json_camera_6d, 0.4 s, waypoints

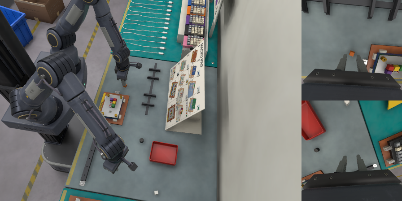R -139 276 986, -2 53 85, -49 73 -47, 30. L -151 -112 1322, -2 53 85, -17 83 -53, 30. Base. Camera 1912, 2 -53 -85
{"right": {"position": [-0.139, 0.276, 0.986], "rotation": [0.871, 0.429, -0.240, -0.491, 0.734, -0.470], "gripper": 0.030}, "left": {"position": [-0.151, -0.112, 1.322], "rotation": [0.986, 0.154, -0.069, -0.167, 0.831, -0.530], "gripper": 0.030}, "base": [0.000, 0.000, 0.000]}

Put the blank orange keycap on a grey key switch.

{"right": {"position": [-0.139, 0.276, 0.986], "rotation": [0.871, 0.428, -0.240, -0.491, 0.734, -0.470], "gripper": 0.030}, "left": {"position": [-0.154, -0.102, 1.340], "rotation": [0.893, 0.391, -0.221, -0.449, 0.753, -0.482], "gripper": 0.026}, "base": [0.000, 0.000, 0.000]}
